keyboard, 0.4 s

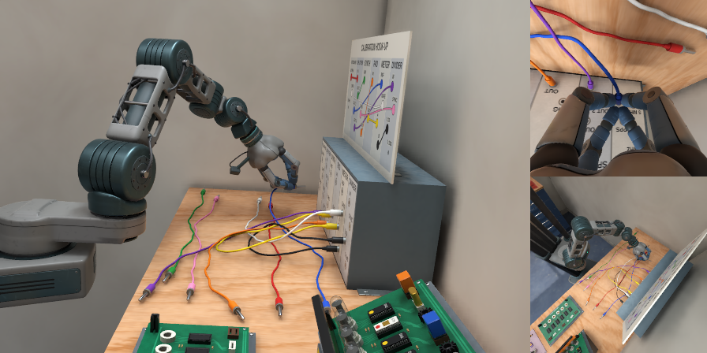R 93 337 1372, 67 72 18, 31 -50 81, 8, tips 0 -17 156, 18 0 156, 0 9 152, -9 0 152. Base. Camera 447, 1 23 97, 100 -6 0

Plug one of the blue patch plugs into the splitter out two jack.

> d24 f6 s21 e12 x8 thumb 0 -2 1 index 4 0 3 middle 0 3 2 ring -3 0 2
